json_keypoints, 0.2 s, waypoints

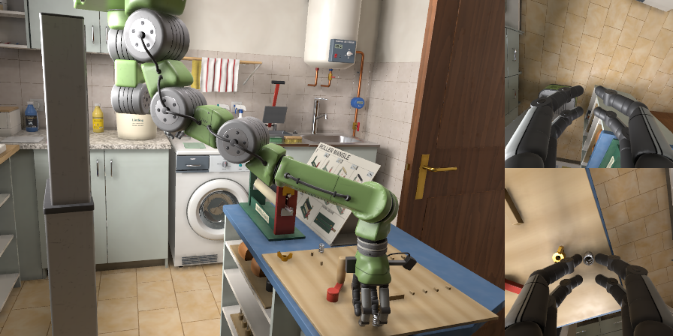R 457 -580 33, 7 -4 -100, -43 -90 0, 18, tips 18 -17 147, 18 17 147, -18 17 147, -18 -18 147. L 326 596 235, 0 0 -100, 99 11 0, 16, tips 18 16 147, 18 -16 147, -18 -16 147, -18 16 147. Base. Camera -118 -1154 524, 42 88 -23, 91 -42 6
{"right": {"points": [447.7, -575.2, 152.1, 464.8, -562.5, 32.5, 448.3, -596.7, 32.5], "thumb": [18.0, -16.9, 147.1], "index": [18.4, 17.0, 147.0], "middle": [-18.4, 17.4, 146.9], "ring": [-18.4, -18.0, 146.8]}, "left": {"points": [325.7, 595.4, 355.5, 343.6, 597.8, 235.5, 307.8, 593.7, 235.5], "thumb": [18.4, 16.2, 146.7], "index": [18.4, -15.8, 146.6], "middle": [-18.4, -15.9, 146.7], "ring": [-18.4, 15.9, 146.7]}, "base": [0.0, 0.0, 0.000]}

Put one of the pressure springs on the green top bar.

{"right": {"points": [447.5, -575.4, 148.1, 463.9, -564.1, 28.5, 449.2, -595.1, 28.5], "thumb": [18.0, -13.6, 145.6], "index": [18.4, 12.6, 145.5], "middle": [-18.4, 13.0, 145.4], "ring": [-18.4, -13.6, 145.3]}, "left": {"points": [325.0, 597.2, 355.8, 342.9, 598.6, 235.8, 307.1, 594.7, 235.8], "thumb": [18.4, 16.1, 146.7], "index": [18.4, -15.5, 146.8], "middle": [-18.4, -15.5, 146.8], "ring": [-18.4, 15.6, 146.8]}, "base": [-0.3, 0.3, 0.000]}
